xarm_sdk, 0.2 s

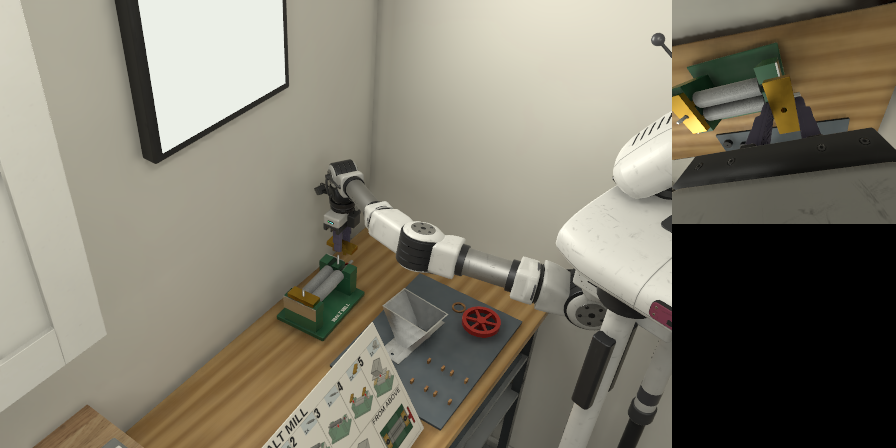R 904 99 159, 0 0 -100, 31 -95 0, 32. Base. Camera -269 1091 1432, 61 -50 -62, -63 -78 1
arm.set_servo_cartesian([903.7, 99.4, 159.1, -180.0, 0.3, 18.1])
arm.set_gripper_position(243)
base.move(0.0, 0.0, 0.0)

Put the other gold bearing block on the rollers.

arm.set_servo_cartesian([898.8, 110.4, 156.1, -180.0, 0.2, 18.1])
arm.set_gripper_position(0)
base.move(-0.2, 0.2, 0.0)
